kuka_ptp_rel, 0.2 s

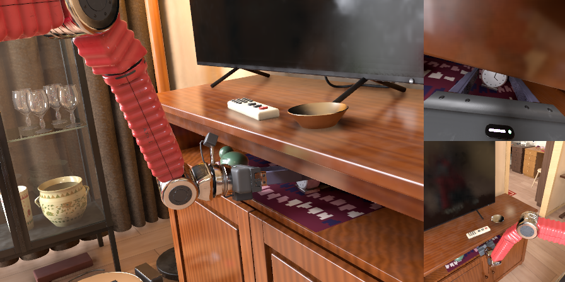R joints 59 80 79 47 -70 -28, 256 -766 664, -22 -97 -9, -96 20 22, 90. Camera -525 -195 1003, 88 -41 -25, -45 -89 -11

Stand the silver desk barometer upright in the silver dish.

PTP_REL {A1 1.03, A2 1.24, A3 -1.30, A4 -2.93, A5 -1.25, A6 8.36}
